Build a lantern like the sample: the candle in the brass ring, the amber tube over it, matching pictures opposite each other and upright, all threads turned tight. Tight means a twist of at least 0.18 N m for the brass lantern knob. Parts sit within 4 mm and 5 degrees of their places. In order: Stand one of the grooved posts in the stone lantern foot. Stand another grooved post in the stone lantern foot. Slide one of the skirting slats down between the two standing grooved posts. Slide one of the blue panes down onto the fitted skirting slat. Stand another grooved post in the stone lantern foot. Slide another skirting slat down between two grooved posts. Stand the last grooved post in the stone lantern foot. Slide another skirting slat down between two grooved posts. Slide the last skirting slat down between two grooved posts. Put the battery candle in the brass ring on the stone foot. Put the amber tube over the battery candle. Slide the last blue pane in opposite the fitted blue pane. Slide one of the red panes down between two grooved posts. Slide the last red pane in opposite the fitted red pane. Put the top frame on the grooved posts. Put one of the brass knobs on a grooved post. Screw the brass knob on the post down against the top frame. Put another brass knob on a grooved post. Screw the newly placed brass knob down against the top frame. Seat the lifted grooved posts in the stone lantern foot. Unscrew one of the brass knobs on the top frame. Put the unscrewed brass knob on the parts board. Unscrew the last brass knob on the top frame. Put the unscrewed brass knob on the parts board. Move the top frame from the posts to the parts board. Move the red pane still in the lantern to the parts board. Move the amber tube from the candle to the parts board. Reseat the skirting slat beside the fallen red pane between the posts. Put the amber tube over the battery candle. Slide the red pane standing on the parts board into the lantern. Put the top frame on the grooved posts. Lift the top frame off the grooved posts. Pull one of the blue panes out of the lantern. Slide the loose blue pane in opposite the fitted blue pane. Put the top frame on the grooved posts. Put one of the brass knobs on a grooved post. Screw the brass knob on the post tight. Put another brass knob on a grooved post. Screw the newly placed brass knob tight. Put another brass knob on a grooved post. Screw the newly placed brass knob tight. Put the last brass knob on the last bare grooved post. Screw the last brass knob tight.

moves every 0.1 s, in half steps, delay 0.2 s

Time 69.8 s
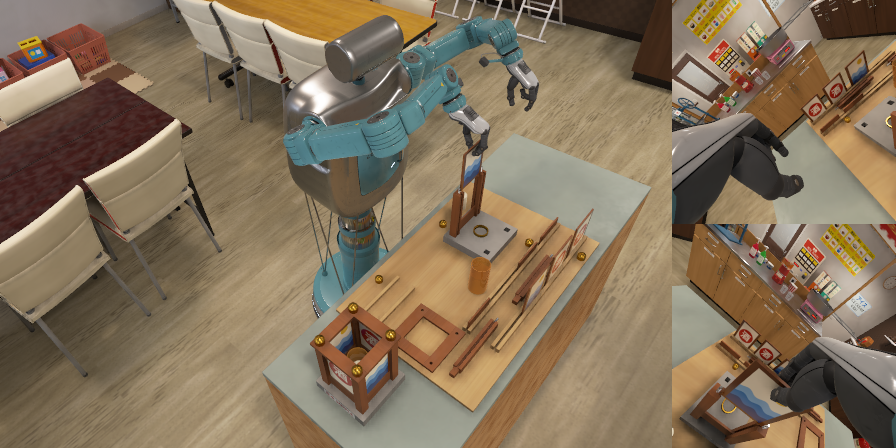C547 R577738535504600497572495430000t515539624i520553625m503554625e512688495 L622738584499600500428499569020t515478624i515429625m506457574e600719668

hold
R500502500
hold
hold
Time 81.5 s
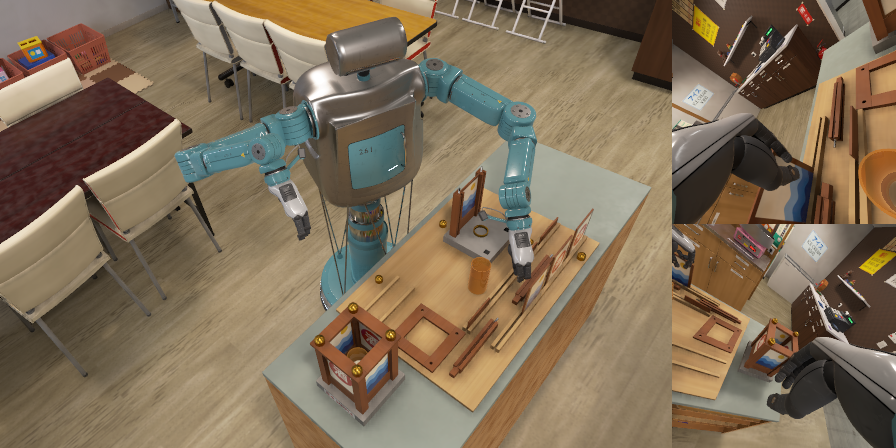C547 R455738470500600500541500409020t515530625i521564626m504564625e383718520 L598792459510599491496509599002t515466625i516441625m506456574e612734557

L500572500499502497500
L500538500
L500512500
hold
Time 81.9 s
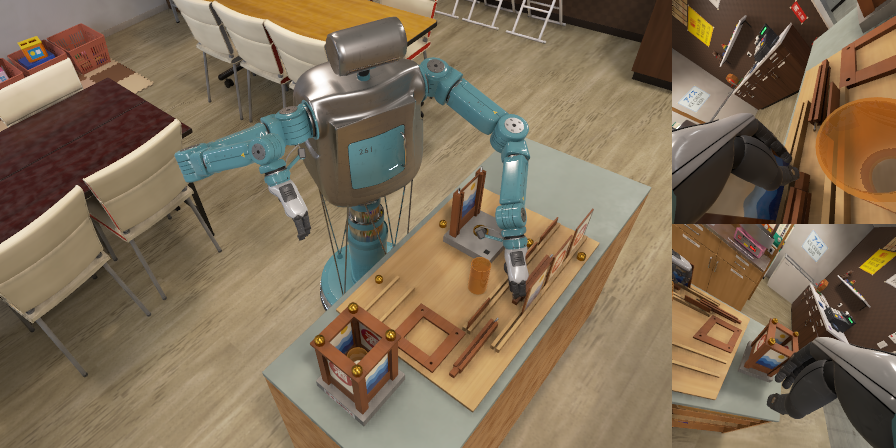C547 R455738470500600500541500409020t515530625i521564626m504564625e383718520 L598809459510599490498510599002t515466625i516441625m506456574e608744556

hold
L500500500
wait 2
L500518500
L500536500
L500542500501500503500
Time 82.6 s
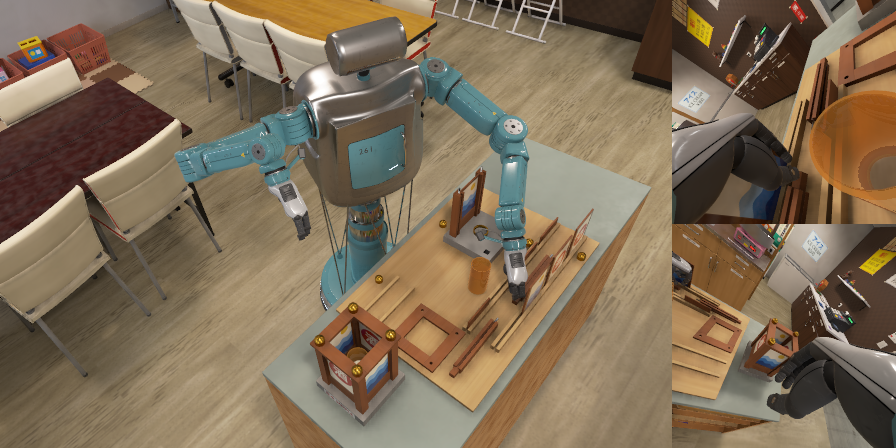C547 R455738470500600500541500409020t515530625i521564626m504564625e383717520 L598811459510599490498510599002t515466625i516441625m506456574e607745556

L500536500
L500522500500500500500
L501508503
L510500513
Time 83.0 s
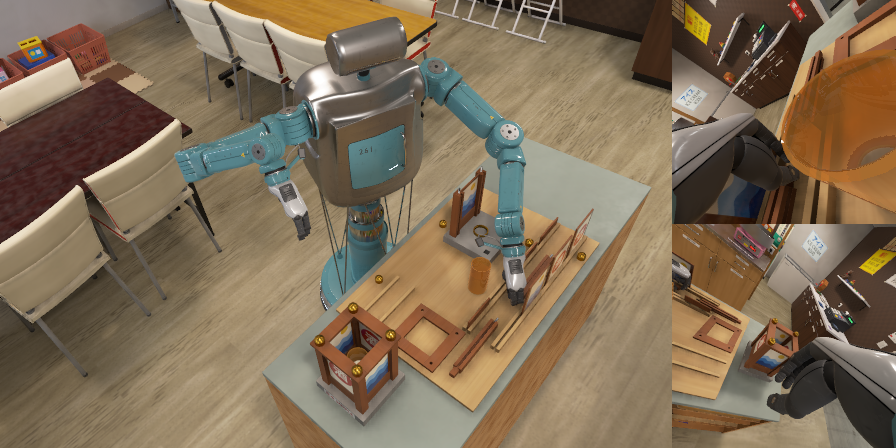C547 R455738470500600500541500409020t515530625i521564626m504564625e383718520 L598818459509599491498509600002t515466625i516441625m506456574e604749555

L521500523e527492519
L528500528
L528500528
L528500528
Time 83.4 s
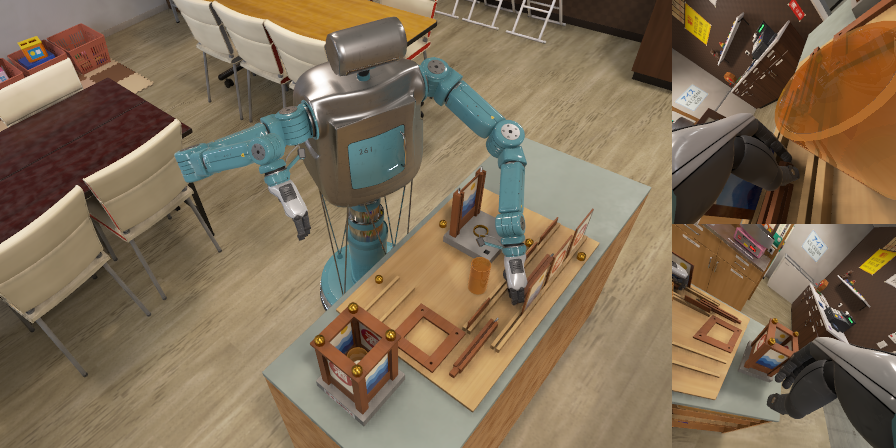C547 R455738470500600500541500409020t515530625i521564626m504564625e383718520 L600819462510599491498510600002t515466625i516441625m506456574e607749558

L528500528
L528500528
L528500528
L527500530
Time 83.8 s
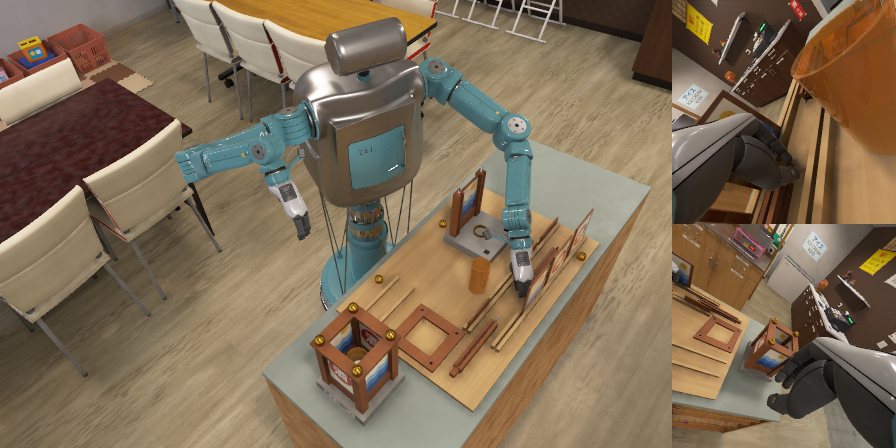C547 R455738470500600500541500409020t515530625i521564626m504564625e383718520 L606819468510599491498510600002t515466625i516440626m506456574e612748563

L525500529
L526500527
L528500528
L528500528i499500500
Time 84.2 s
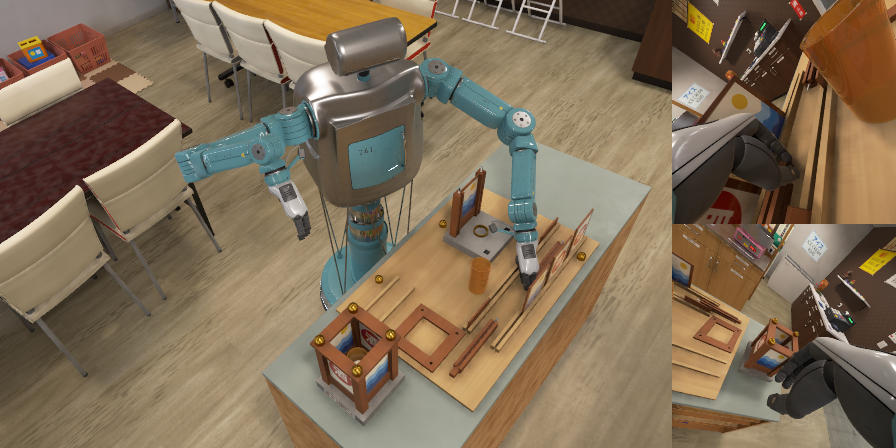C547 R455738470500600500541500409020t515530625i521564626m504564625e383718520 L611819474510599491498510600002t515466625i516440626m506456574e617748569

L526500527
L526500527
L528500528
L528500528e516484526
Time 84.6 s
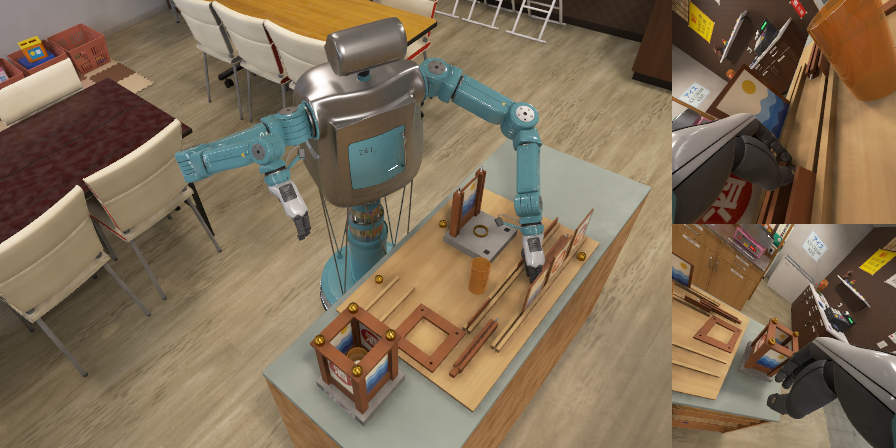C547 R455738470500600500541500409020t515530625i521564626m504564625e383718520 L617819480510599491498510600003t515466625i516440626m506456574e621747575

L527500530
L526500527
L526502527
L528500528
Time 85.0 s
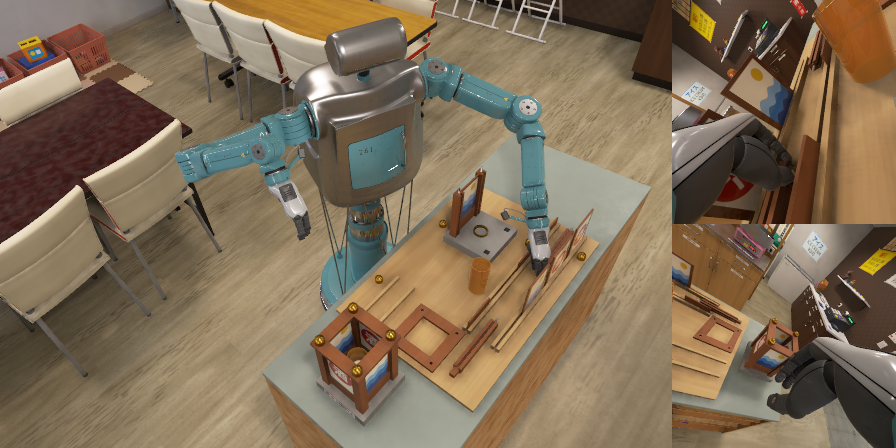C547 R455738470500600500541500409020t515530625i521564626m504564625e383718520 L623819486510599490498510600003t515466625i516440626m506456574e624745580

L527500530
L528500528
L524500527
L517500517
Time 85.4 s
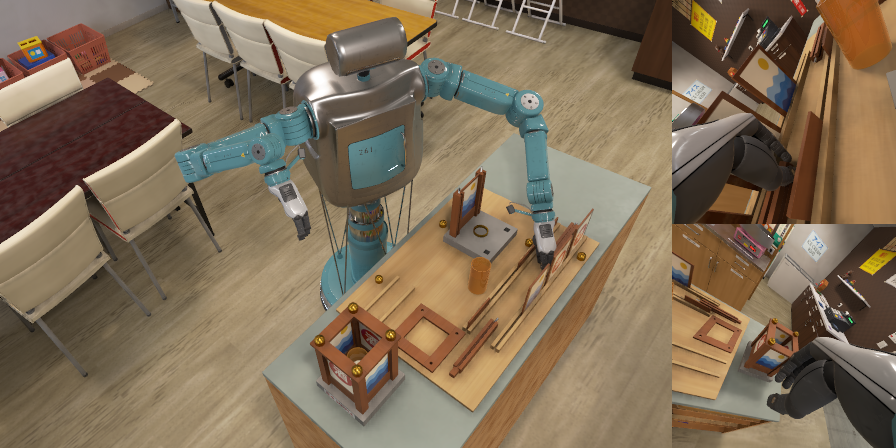C547 R455738470500600500541500409020t515530625i521564626m504564625e383718520 L629819492510599491498510600003t515466625i516440626m506456574e627743586

hold
hold
hold
L500474500
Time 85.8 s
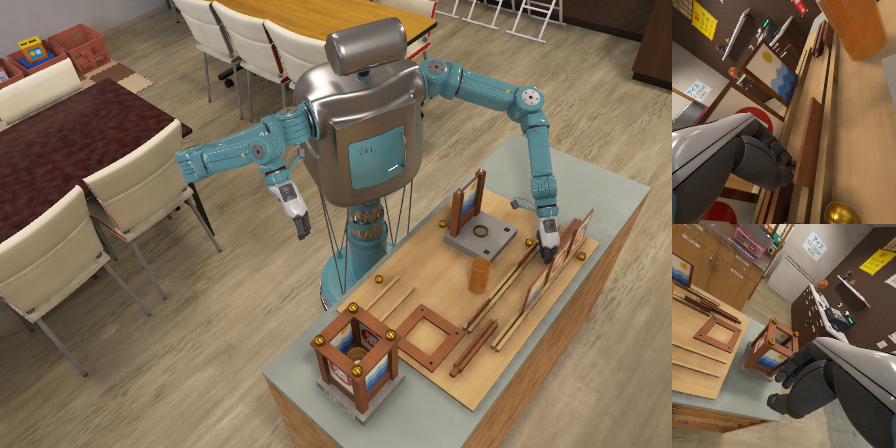C547 R455738470500600500541500409020t515530625i521564626m504564625e383718520 L632819496510599491498510600003t515466625i516440626m506456574e628742589

L501448503500498500500t500502500i500498500
L511440517500490506500t500508500i500493500
L523450535499480513500t500512500i500489500
L539468560500474517500
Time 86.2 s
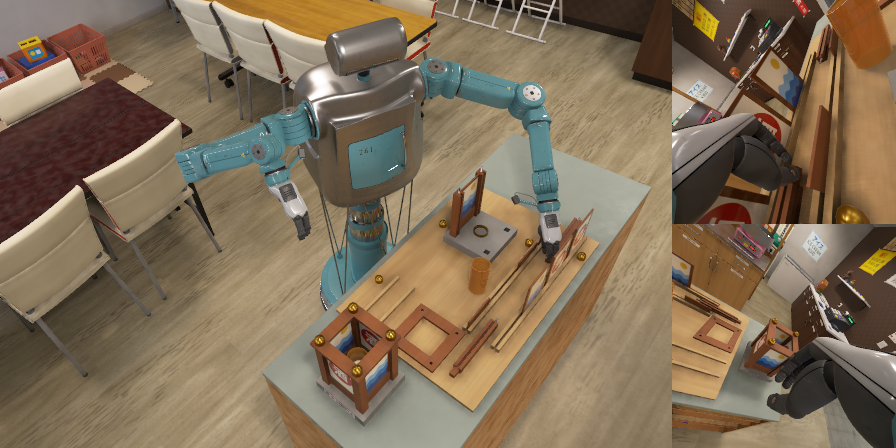C547 R455738470500600500541500409020t515530625i521564626m504564625e383718520 L632812496509599491497510599004t515467625i516440626m506456574e629740591

L550482580497470518500
L555490590496470520500
L555492590496470520500
L557494591496470520500
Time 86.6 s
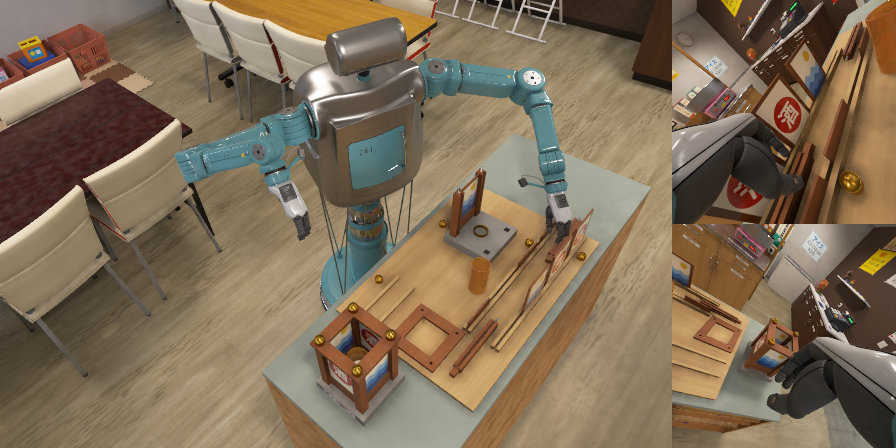C547 R455738470500600500541500409020t515530625i521564626m504564625e383718520 L641806510499599490476509597020t515478625i516430626m506456574e632735604

L556496588496470520500
L556494582497470518500
L554494571497470518500
L552492553496470520500
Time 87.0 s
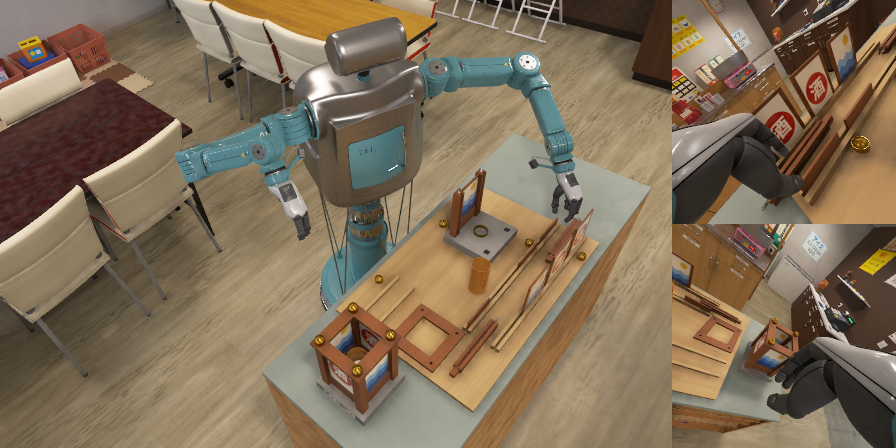C547 R455738470500600500541500409020t515530625i521564626m504564625e383718520 L652805529487598485454507588020t515478625i516429626m506456574e632731620

L548492532495470519500
L540494490493472517500
L529500453494474515500
L518522449496482509500e506516451
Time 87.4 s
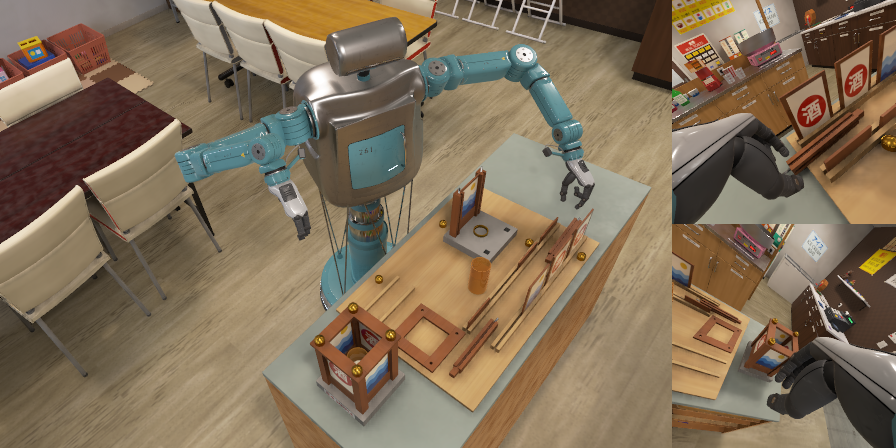C547 R455738470500600500541500409020t515530625i521564626m504564625e383718520 L662803538477595478435502576020t515478625i516429626m506456574e630728627

L511538468499490504500
L505530487497494501500
hold
hold
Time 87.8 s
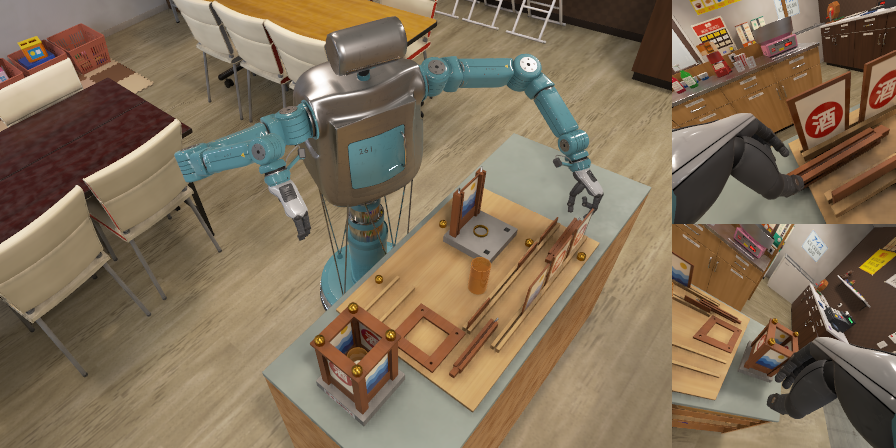C547 R455738470500600500541500409020t515530625i521564626m504564625e383717520 L666807529474593473427499568020t515478625i516429626m506456574e632732618

hold
hold
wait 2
L500522500
L500544500
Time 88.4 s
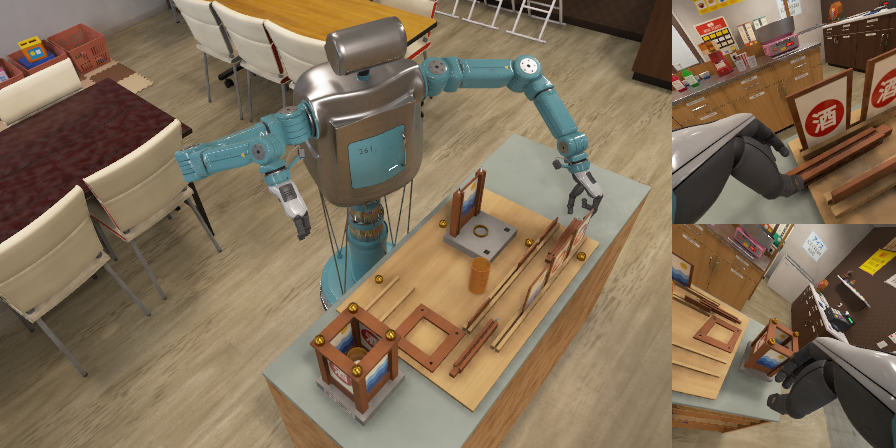C547 R455738470500600500541500409020t515530625i521564626m504564625e383717520 L666808529474592472426500567020t515478625i516429626m506456574e632732618

L500556500
L500550500
L500530500
L500510500503500499500
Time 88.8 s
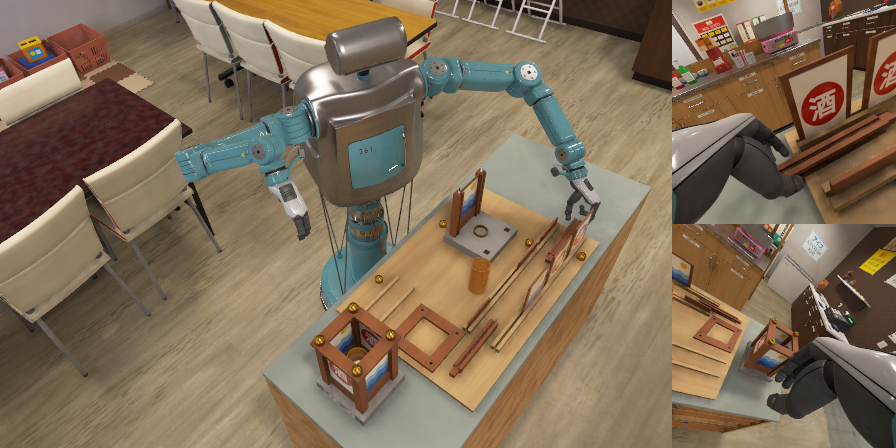C547 R455738470500600500541500409020t515530625i521564626m504564625e383717520 L666817529474592472426500567020t515478625i516429626m506456574e631736615

hold
Lt500495500i500503500
Lt500493500i500505500
Li500505500
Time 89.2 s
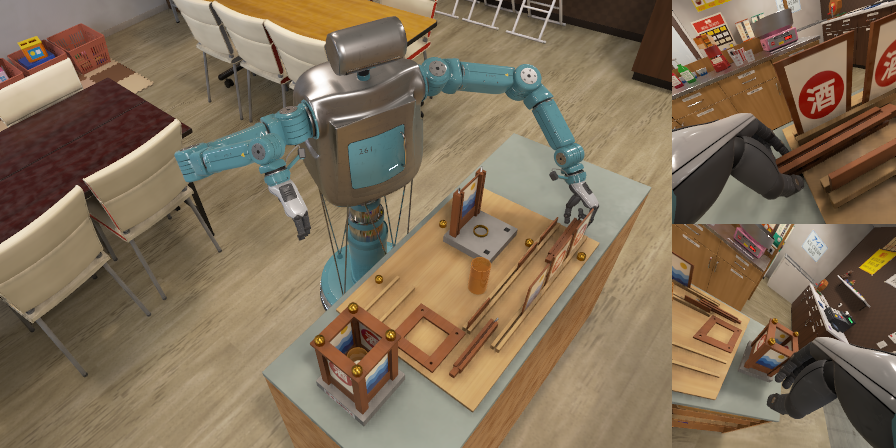C547 R455738470500600500541500409020t515530625i521564626m504564625e383717520 L666819529475593473426500567020t515478625i516429626m506456574e631737613

Lt500494500i500506500
Lt500495500i500506500
Lt500499500i500501500
Lt500495498i500505498m500500499
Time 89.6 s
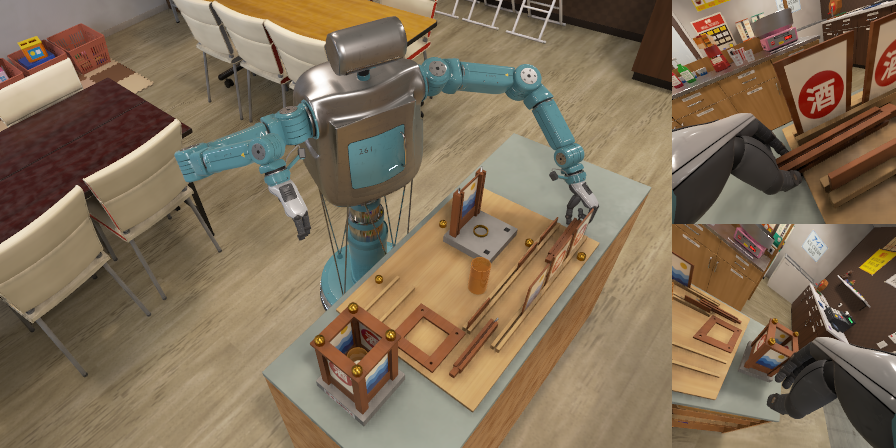C547 R455738470500600500541500409020t515530625i521564626m504564625e383717520 L666819529475593473426499567011t515471625i516435626m506457574e631737613

Lt501490497i501510497m500500497
Lt501486496i502513496
Lm500500497
Lt501486496i502513496m500500497
Lm500500497
Lm500500497
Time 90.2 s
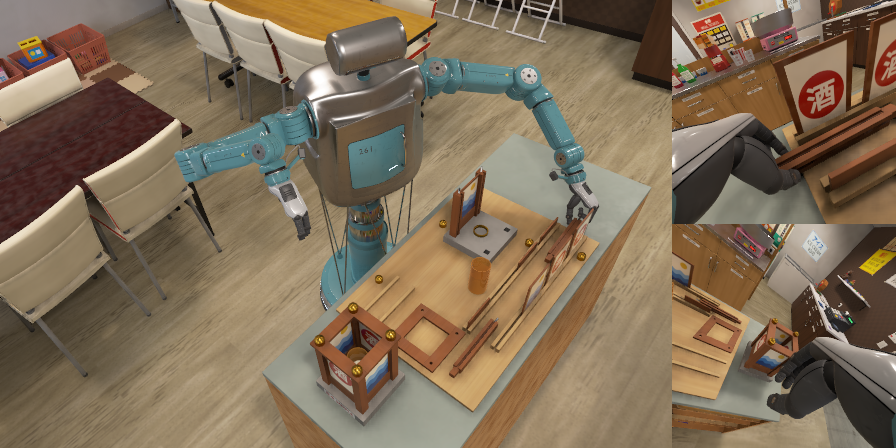C547 R455738470500600500541500409020t515530625i521564626m504564625e383717520 L666819529475593473426499567009t515470624i516436625m506456571e631737613

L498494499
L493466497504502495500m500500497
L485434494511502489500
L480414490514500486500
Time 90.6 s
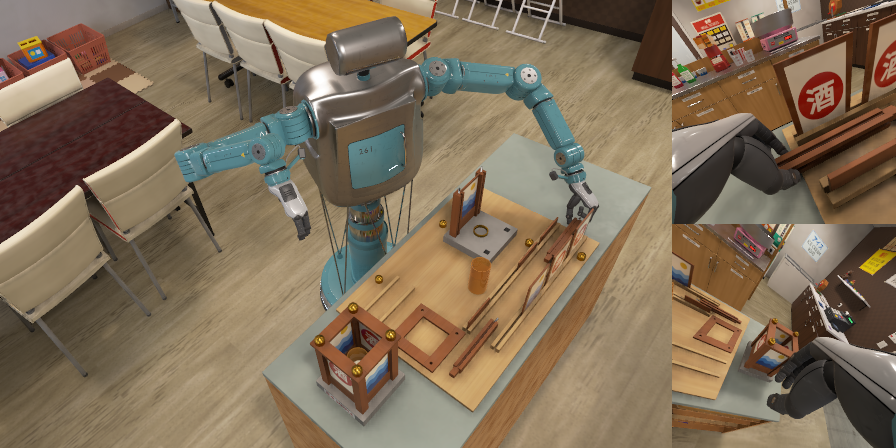C547 R455738470500600500541500409020t515530625i521564626m504564625e383717520 L665818529475593474426499568008t515469624i516436625m506456568e631737613

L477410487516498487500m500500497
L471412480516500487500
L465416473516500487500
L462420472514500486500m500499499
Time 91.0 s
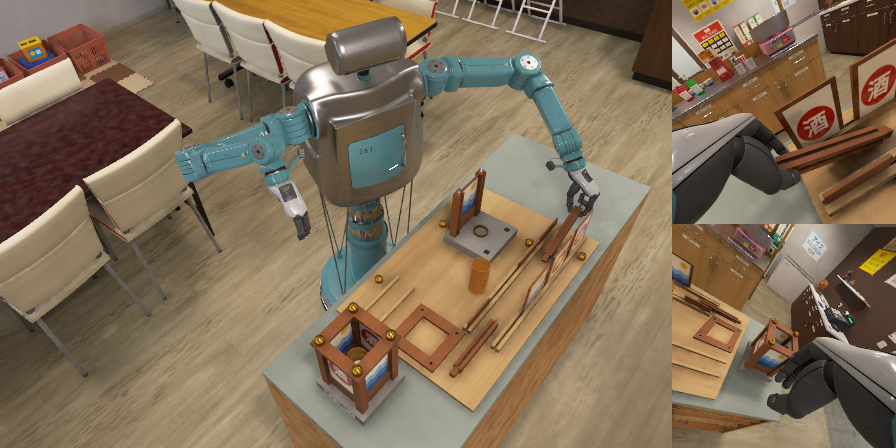C547 R455738470500600500541500409020t515530625i521564626m504564625e383717520 L661801527484597483426500567008t515469624i516436625m506456564e632730618

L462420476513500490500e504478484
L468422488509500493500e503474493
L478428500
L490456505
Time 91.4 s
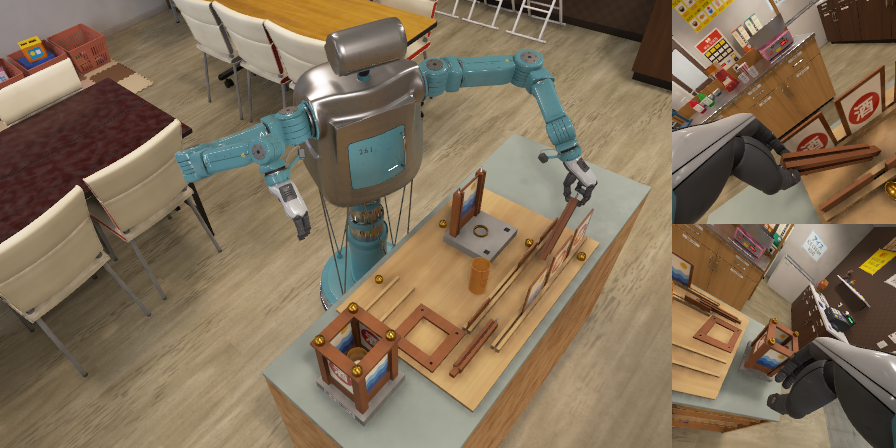C547 R455738470500600500541500409020t515530625i521564626m504564625e383718520 L654784522493599493426500567009t515469624i516436625m506455563e633726615

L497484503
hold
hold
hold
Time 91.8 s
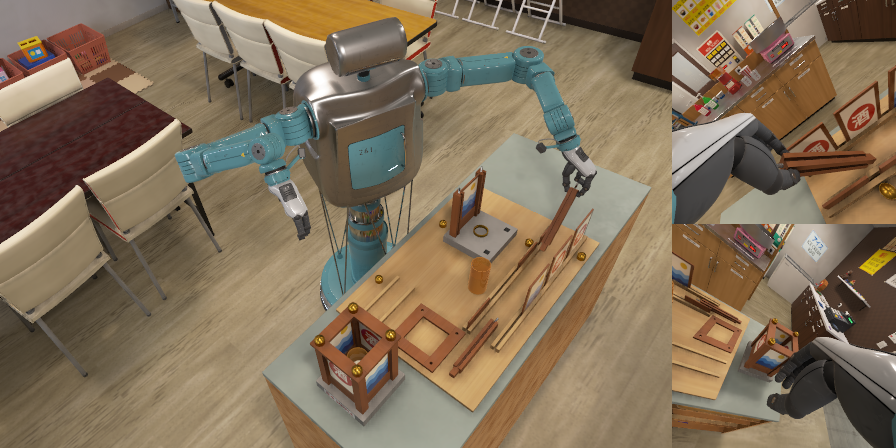C547 R455738470500600500541500409020t515530625i521564626m504564625e383718520 L652776523494600494426500567009t515469624i516436625m506455563e633723616

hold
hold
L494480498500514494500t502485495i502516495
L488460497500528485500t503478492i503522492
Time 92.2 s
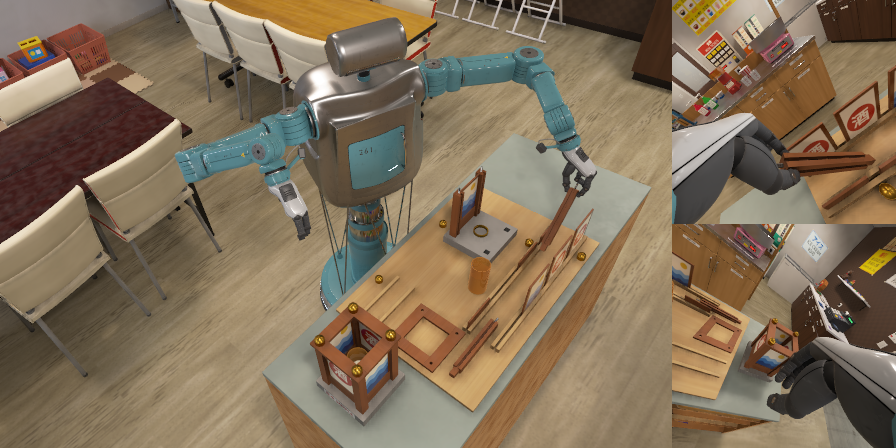C547 R455738470500600500541500409020t515530625i521564626m504564625e383718520 L652776523494600494426500567009t515469624i516436625m506455563e633723616

L479456494499534480500t503477492i503523491
L469466492499534480500i504523491
L463474490500532483500
L459478488500532483500
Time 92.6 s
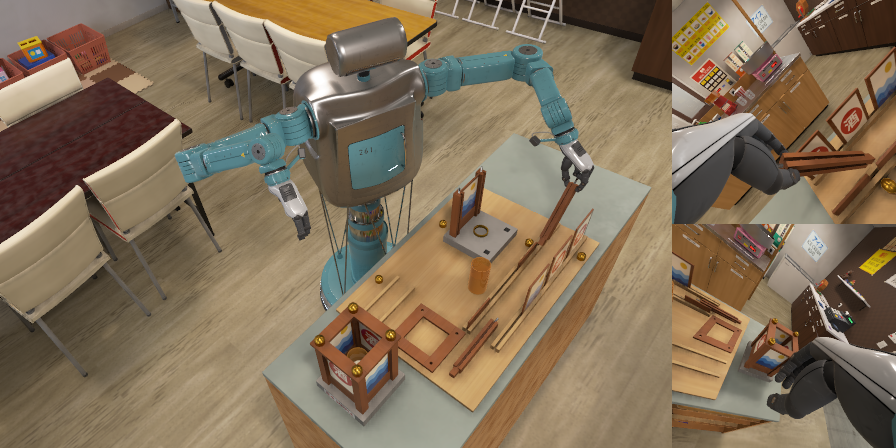C547 R455738470500600500541500409020t515530625i521564626m504564625e383718520 L649769522504600494441507580008t515469624i515436625m506455563e633723618

L454482486501534481500
L449484487499534480500
L448486486498534482500
L448488486500532483500
